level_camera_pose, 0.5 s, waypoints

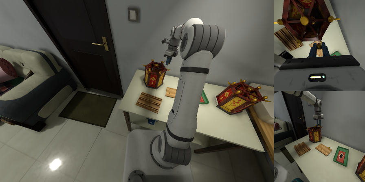R 258 451 648, 1 100 0, 70 0 71, 17. Base. Camera 706, 0 79 62, 100 0 0
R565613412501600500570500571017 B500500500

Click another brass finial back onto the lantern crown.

R564615412500600500570500571000
